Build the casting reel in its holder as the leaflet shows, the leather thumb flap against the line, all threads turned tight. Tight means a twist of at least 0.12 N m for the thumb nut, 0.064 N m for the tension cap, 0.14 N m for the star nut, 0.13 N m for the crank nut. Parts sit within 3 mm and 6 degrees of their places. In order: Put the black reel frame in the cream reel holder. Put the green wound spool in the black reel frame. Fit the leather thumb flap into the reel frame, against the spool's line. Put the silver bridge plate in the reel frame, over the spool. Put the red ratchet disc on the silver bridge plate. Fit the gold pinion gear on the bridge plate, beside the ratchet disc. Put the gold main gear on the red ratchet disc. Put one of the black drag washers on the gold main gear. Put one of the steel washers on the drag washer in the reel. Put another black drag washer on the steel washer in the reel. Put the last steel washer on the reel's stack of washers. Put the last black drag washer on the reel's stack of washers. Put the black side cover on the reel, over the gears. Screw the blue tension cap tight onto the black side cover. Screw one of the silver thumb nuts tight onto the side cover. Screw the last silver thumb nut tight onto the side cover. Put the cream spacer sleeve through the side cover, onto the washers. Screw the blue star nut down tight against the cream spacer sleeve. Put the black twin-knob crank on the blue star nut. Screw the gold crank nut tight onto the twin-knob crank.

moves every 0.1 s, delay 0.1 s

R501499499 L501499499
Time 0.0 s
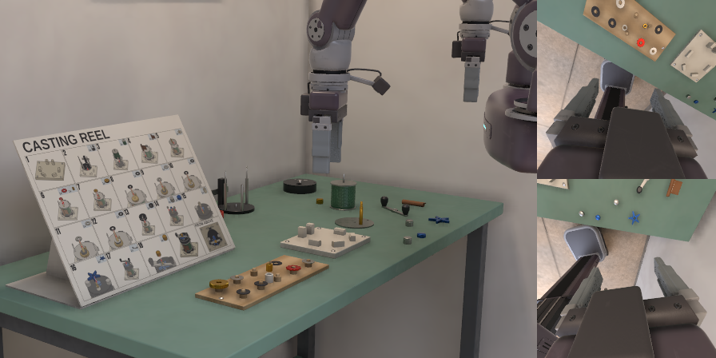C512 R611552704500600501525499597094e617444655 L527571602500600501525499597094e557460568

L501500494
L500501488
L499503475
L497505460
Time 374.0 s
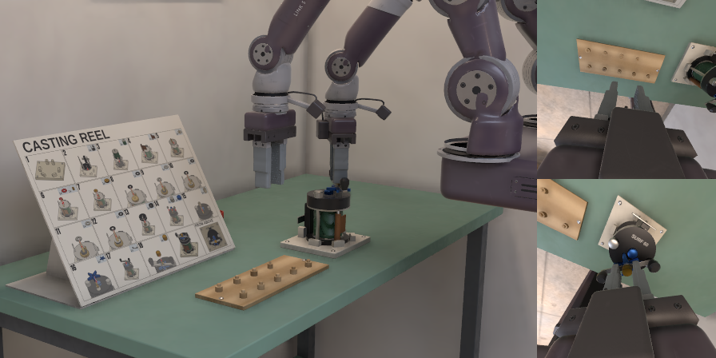C512 R537590663500600500479500598023e585482660 L502582613500600500558500582032e545472595

R501499500500442500500
R501499500500442501500
R501499500499442501500
R502499501500443500500
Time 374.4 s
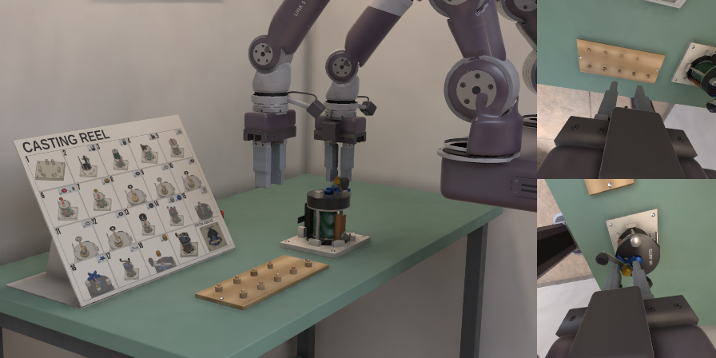C512 R537590663499600500413499549023e585482660 L502582613500600500558500582032e545472595

R501499501500443500500
R501499500500442500500
R501500500500442500500
R501499500500442500500
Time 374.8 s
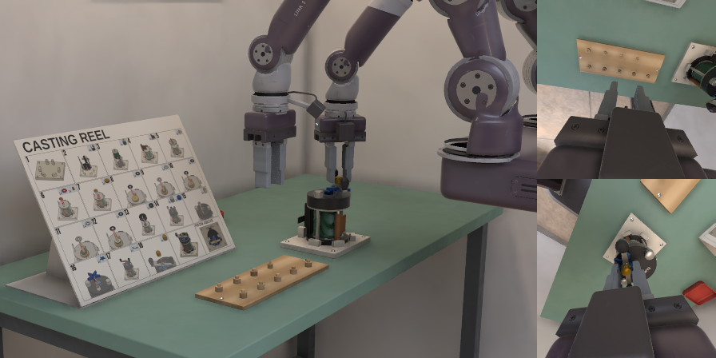C512 R537590663500600500405500468023e585482660 L502582613500600500558500582032e545472595

R502499500500445500500
R502499500500459501500
R502500500500475501489
R501499500500489500500
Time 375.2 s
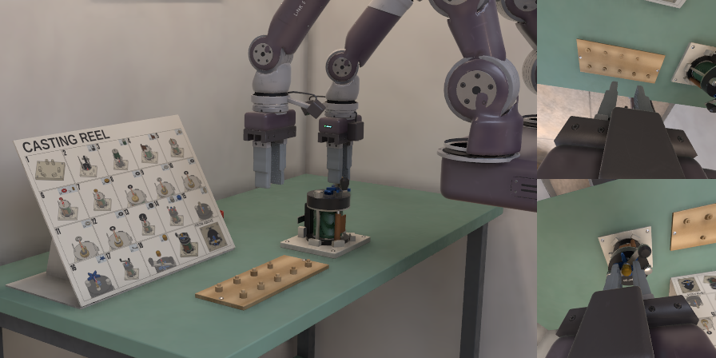C512 R537590663499600501446500416023e585482660 L502582613500600500558500582032e545472595

hold
R501499500500500500494
R501499500500500500494
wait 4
R501499500500524500500
R501499500500547500500
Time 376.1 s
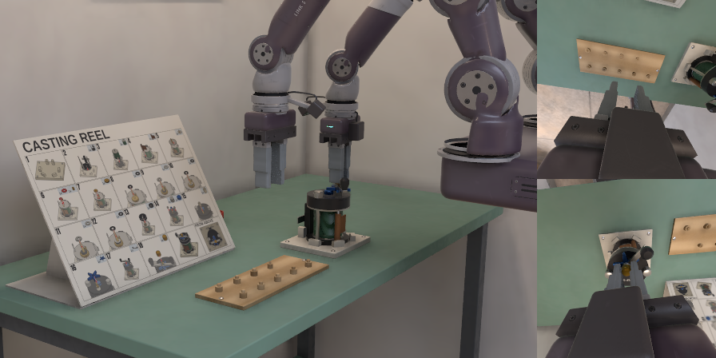C512 R537590663500600500451500413016e585482660 L502582613500600500558500582032e545472595

R501499500500557500500
R501499500500558500500
R501499500500559500500
R501499500500558500500
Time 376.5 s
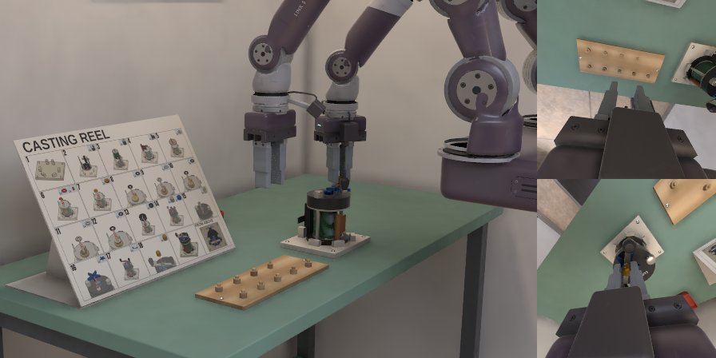C512 R537590663500600500405500468016e585482660 L502582613500600500558500582032e545472595

R501499500500557500500
R501499500500557500500
R501499500500558500500
R501499500500558500500
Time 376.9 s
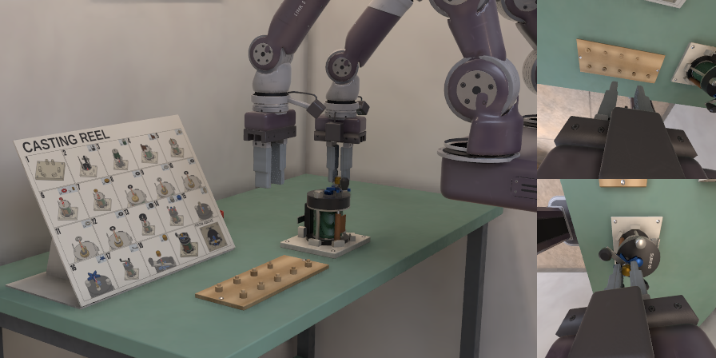C512 R537590663499600500413499550016e585482660 L502582613500600500558500582032e545472595

R501499500500558500500
R501499500500558500500
R502499500500558500500
R502499500500557500500
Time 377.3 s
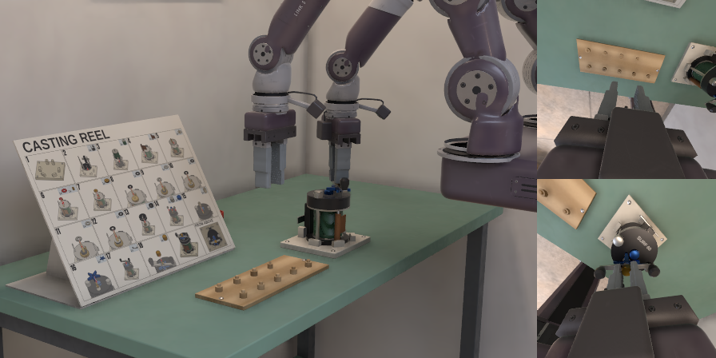C512 R537590663499600500479500598016e585482660 L502582613500600500558500582032e545472595

R501499500500558499500
R501499499500558499500
R501499499500559500500
R502499500500557500500
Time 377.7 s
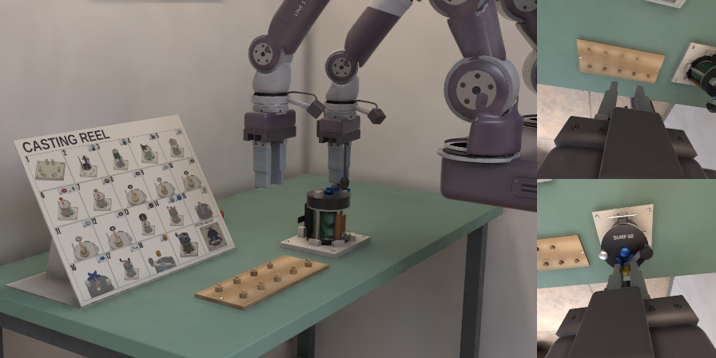C512 R537591663500600500559500581016e585483660 L502582613500600500558500582032e545472595

R502499500500557500500
R502499500500558500500
R501499499500558500500
R501499500500558500500
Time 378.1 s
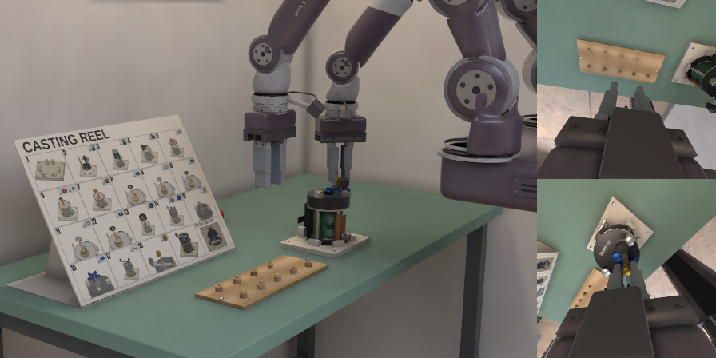C512 R537591663499600500599501511016e585482660 L502582613500600500558500582032e545472595

R501499500500558500500
R502499500500558500500
R501499499500559500500
R501499499500556499500
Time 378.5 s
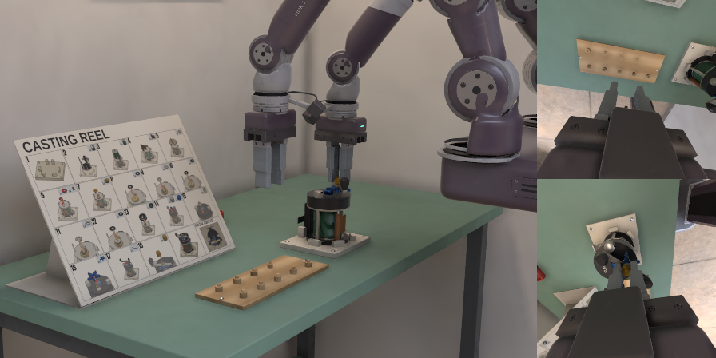C512 R537591663499600500575501433016e585482660 L502582613500600500558500582032e545472595

R501499500500541500500
R501499500500524500510
R501499500500511500506
hold
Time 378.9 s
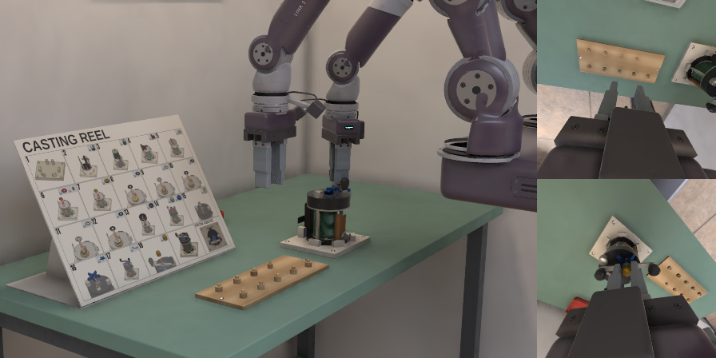C512 R537591663499600500523500403026e585482660 L502582613500600500558500582032e545472595

hold
hold
hold
R501499499500477500500
R501499499500453500500
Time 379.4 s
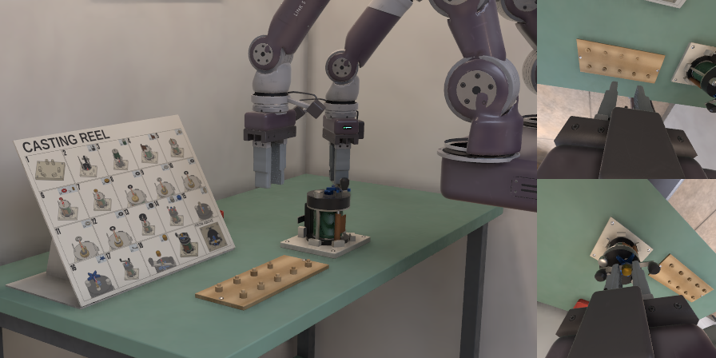C512 R537591663500600500523500403022e585482660 L502582613500600500558500582032e545472595

R501499500500443500500
R501499500500442500500
R501499500500442500500
R502500500499442500500
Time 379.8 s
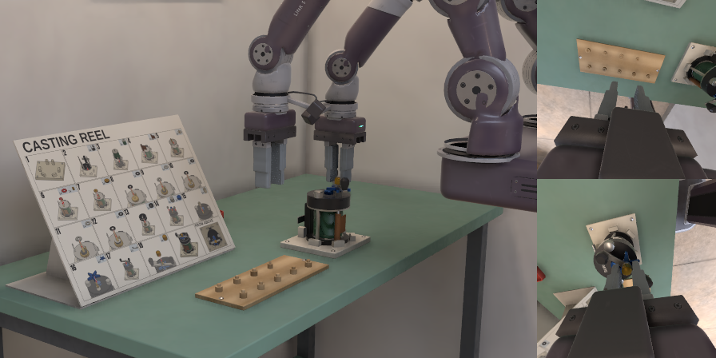C512 R537590663500600501587501450022e585483660 L502582613500600500558500582032e545472595

R502500500499442500500
R502499500500442500500
R501499500500442501500
R501499500500442500500
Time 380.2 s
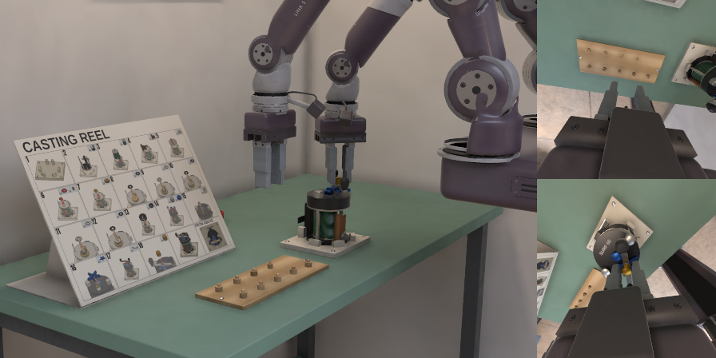C512 R537591663499600501595500532022e585483660 L502582613500600500558500582032e545472595

R501499500500443500500
R501499500500442500500
R501499500500442500500
R502499500500443500500
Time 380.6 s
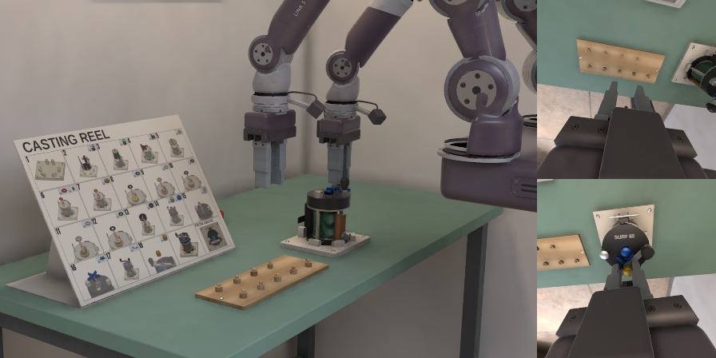C512 R537591663499600500540500591022e585482660 L502582613500600500558500582032e545472595

R502499500500441500500
R501499501500441500500
R501499500500442500500
R501500500500442500500
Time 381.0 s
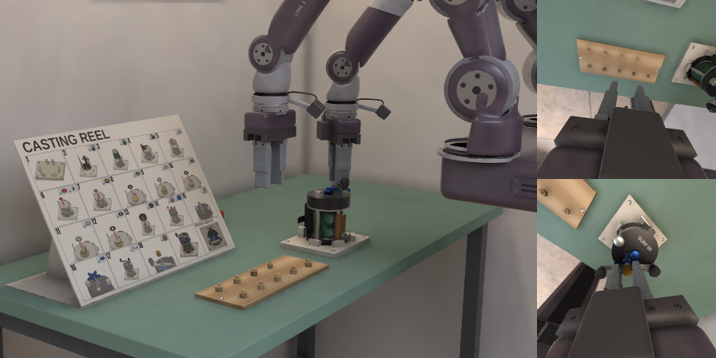C512 R537590663499600500459499591022e585482660 L502582613500600500558500582032e545472595

R501500500500442500500
R501499500500442500500
R502499500500442500500
R502499500500442500500
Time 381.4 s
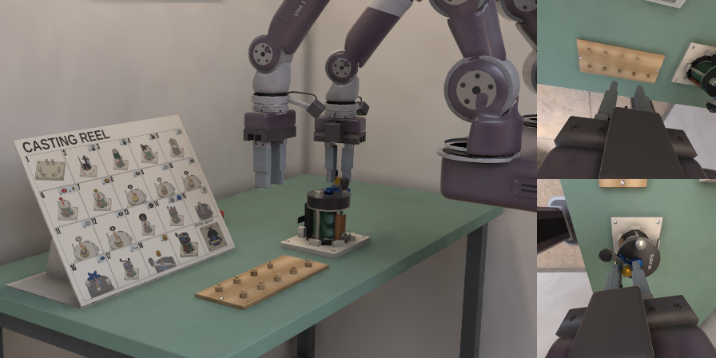C512 R537591663499600500405499530022e585483660 L502582613500600500558500582032e545472595

R501499500500442500500
R501499500500442500500
R501499500500442500500
R501499500499445500500
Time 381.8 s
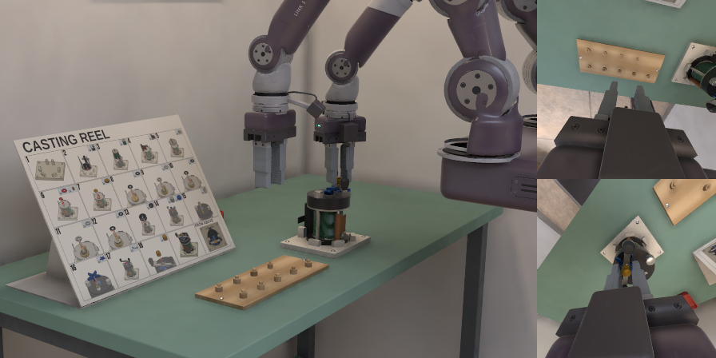C512 R537591663500600501413500450022e585483660 L502582613500600500558500582032e545472595

R501499500499458501500
R502499501500476501490
R502499501500489500500
hold
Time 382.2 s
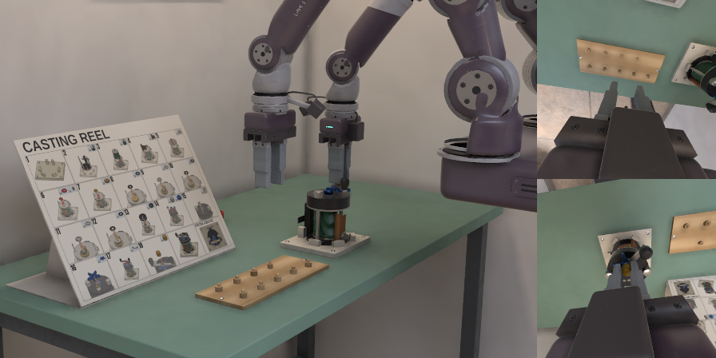C512 R537591663499600500450500413017e585482660 L502582613500600500558500582032e545472595

R501499499500500500494
R501499499500501500494
hold
hold
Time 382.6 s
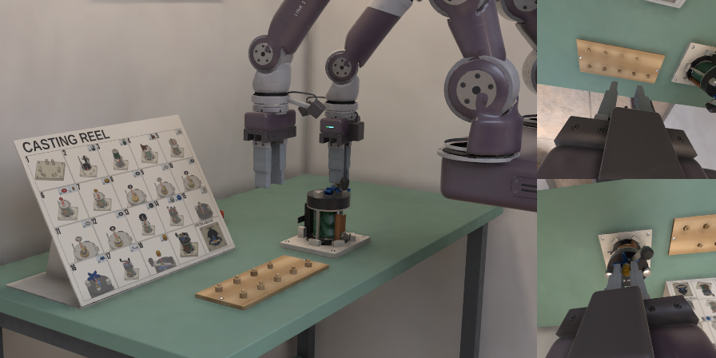C512 R537591663500600500451500413016e585482660 L502582613500600500558500582032e545472595

R501499500500523500500
R501499500500546500500
R501499500500557500500
R501499499501558500500
